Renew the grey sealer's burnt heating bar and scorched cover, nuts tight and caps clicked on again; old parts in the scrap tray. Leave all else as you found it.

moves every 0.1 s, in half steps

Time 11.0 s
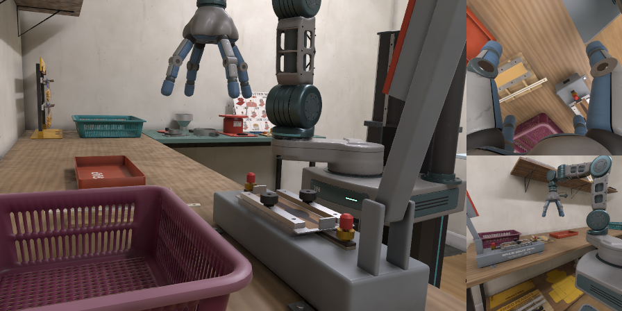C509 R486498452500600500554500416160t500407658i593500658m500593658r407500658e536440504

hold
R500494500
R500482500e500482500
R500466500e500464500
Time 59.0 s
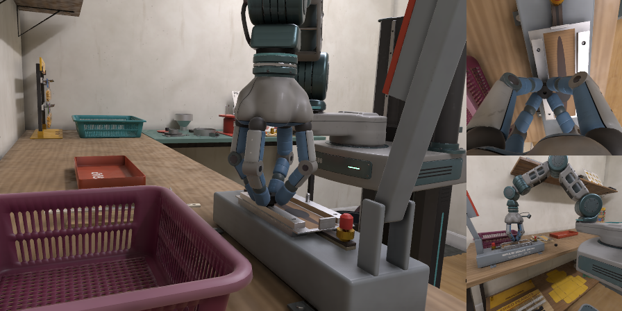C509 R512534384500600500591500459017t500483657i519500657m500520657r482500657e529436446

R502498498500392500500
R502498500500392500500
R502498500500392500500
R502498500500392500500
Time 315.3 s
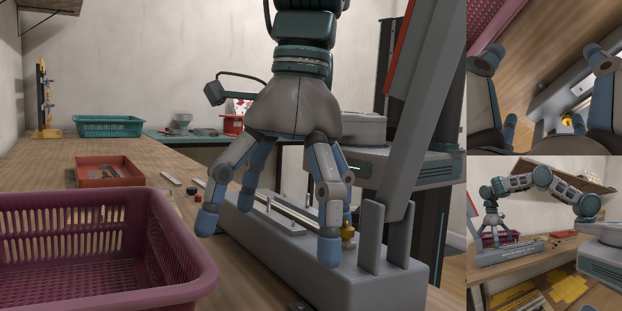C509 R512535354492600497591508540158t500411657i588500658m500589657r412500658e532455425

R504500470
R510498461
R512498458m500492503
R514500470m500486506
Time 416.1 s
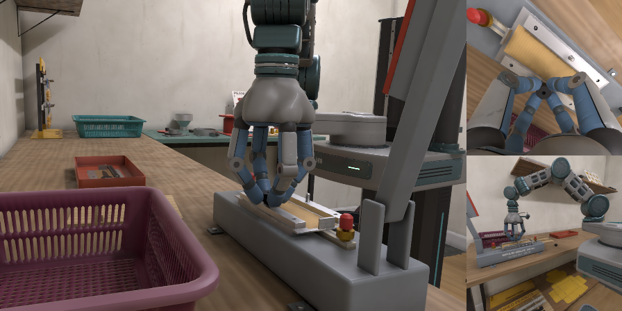C509 R512534384500600499519500402018t500481657i518500657m500518657r481500657e527443450

R500498502500608498500
R500498502500608498500
R500498502500608500500e500502500
R502498502500610500500
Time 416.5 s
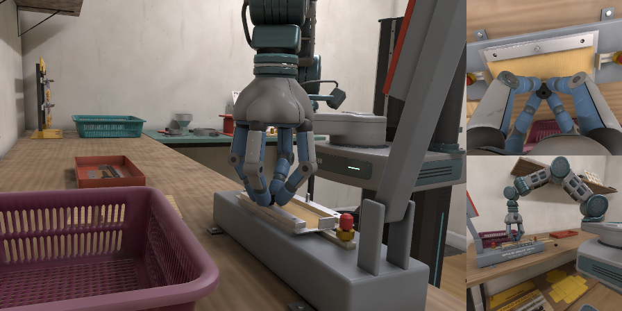C509 R512534384500600500442500419018t500481657i518500657m500518657r481500657e527442450

R502498502500610500500
R502498502500608498500
R502498502500608500500
R502498502500608500500
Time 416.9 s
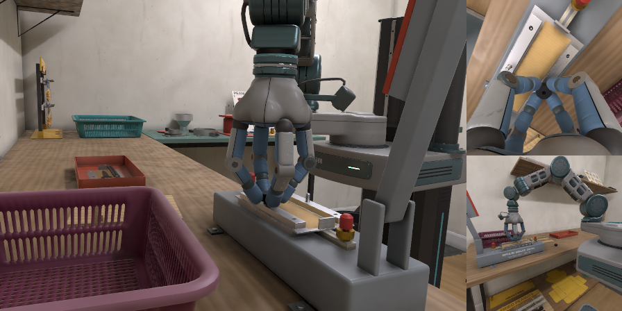C509 R512534384500600500401500487018t500481657i518500657m500518657r482500657e527441449

R502498500500608500500
R502498500500608500500e500502500
R502498500500610500500
R502498500498610500500
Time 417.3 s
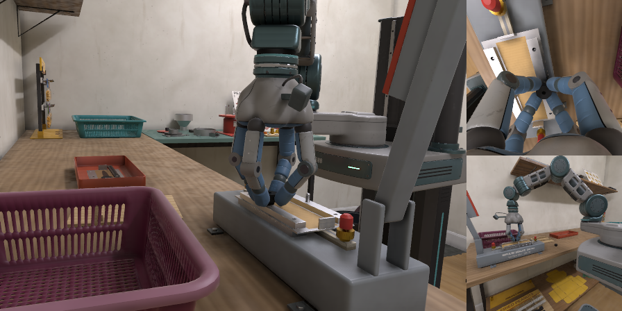C509 R512534384500600500423500563018t500481657i518500657m500518657r482500657e528441449

R502498500500608500500
R502498500500608500500
R500498500500602500500
R500498500500564500500
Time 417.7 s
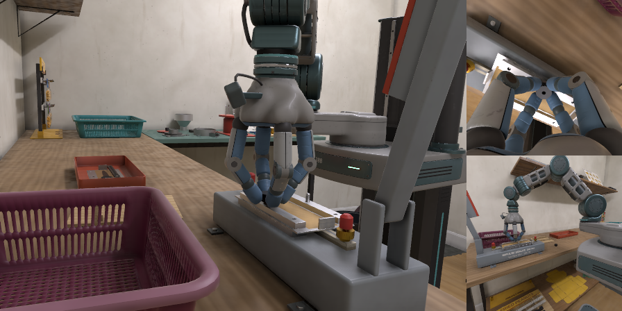C509 R512534384500600500491500600018t500481657i518500657m500518657r481500657e528440448

hold
hold
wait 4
R500496498
hold
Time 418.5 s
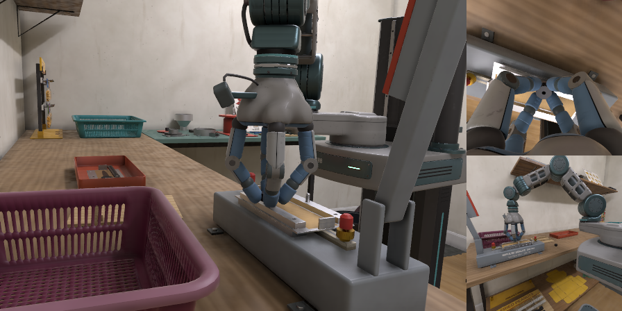C509 R512534384500600501500499600018t500481657i518500657m500518657r481500657e528440448

hold
R500498498498498500500t500505498i491500496m500491496r510500496
R500498498498492500500t500499500i501500500m500499500r501500500
R500496498500478500500t500498500i502500500m500502500r498500500
R500498498500462500500t500496500i504500500m500504500r496500500
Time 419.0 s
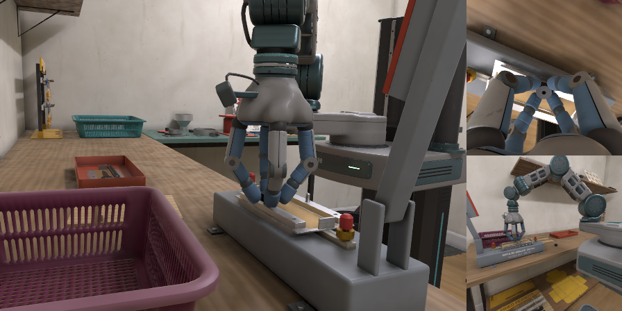C509 R512534384500600500496500600020t500479657i520500658m500519658r480500658e528440448

R500500500500434500500i503500499m500503499r496500499e499506506
R500500502500408500500t500498500m500502499
R500500502500396500500
R500500500500392500500t500499500i502500500m500502500r498500500
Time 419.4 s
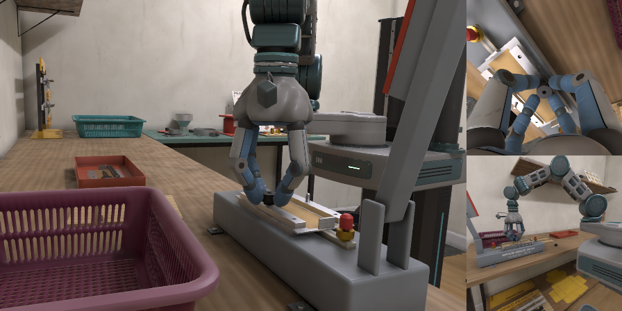C509 R512534384500600500436500577027t500476657i523500657m500523657r476500657e528440449

R500500500500392500500m500502500
R500500500500392500500
R500500500500392500500t500499500e499508506
R500500500500392500500m500501500
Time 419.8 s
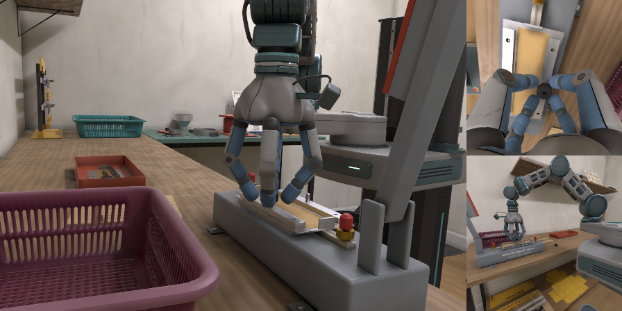C509 R512534384500600500400500507030t500475657i525500657m500525657r475500657e528441449

R500500502500392500500
R500500500500392500500
R500500500500392500500i501500500
R500498500500392500500
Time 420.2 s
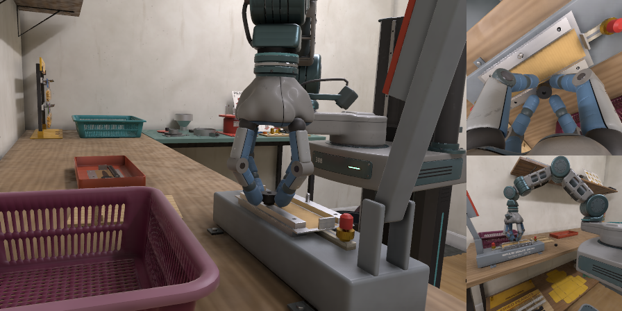C509 R512534384500600500420500440031t500475657i525500657m500525657r475500657e527442450

R500498500500392500500e498510502
R500500500500392500500
R500500502500392500500
R500500500500392500500
